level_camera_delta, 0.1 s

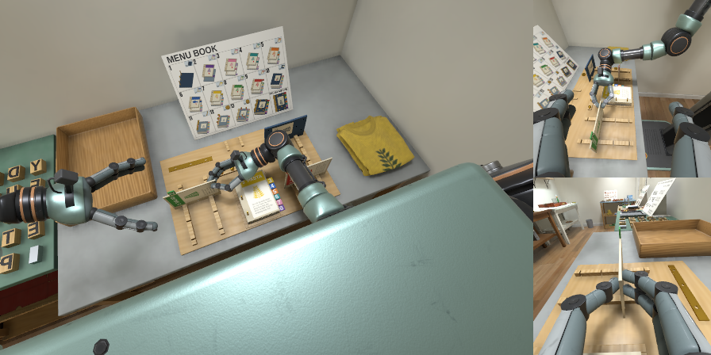R -162 675 315, -87 36 -34, -37 -1 93, 0, tips 0 -10 145, 12 7 146, -12 7 147. L -255 460 189, 81 50 32, 37 0 -93, 126, tips 0 75 145, 12 -74 147, -12 -74 147. Base. Camera 777, 0 90 44, 100 0 0

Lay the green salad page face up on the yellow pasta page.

R500500500t500527484i500480489m500479487 L500500500t500500500 B500500500
